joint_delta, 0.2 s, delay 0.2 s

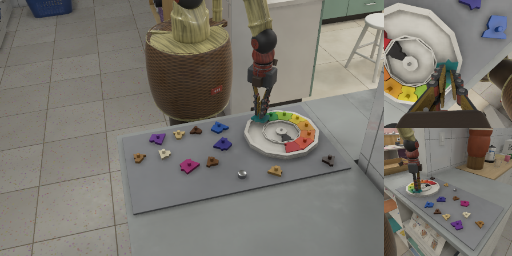R joints 3 13 39 104 0 24 66, 494 -27 71, 0 0 -100, -93 -36 0, 10. Torso joints 316. Base. Camera 1355 -893 922, -67 44 -60, 58 81 -6

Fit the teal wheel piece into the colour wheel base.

R499505503498500495501496 B500500500
